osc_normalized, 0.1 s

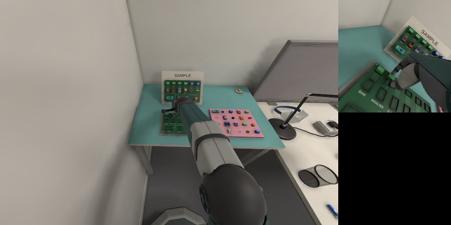R 31 724 37, -10 5 -99, 12 99 4, 9, tips 15 30 125, 16 64 126, 7 43 69. Base. Head 83 49. Camera -51 250 605, 7 65 -76, 99 -11 0

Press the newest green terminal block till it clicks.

[-0.001, -0.006, 0.038, 0.000, 0.000, 0.000, 0.81, 0.000, 0.000, 0.000, 0.000, 0.000, 0.000, 0.000, 0.000, 0.000, 0.000, 0.000, 0.000, 0.000, 0.000]
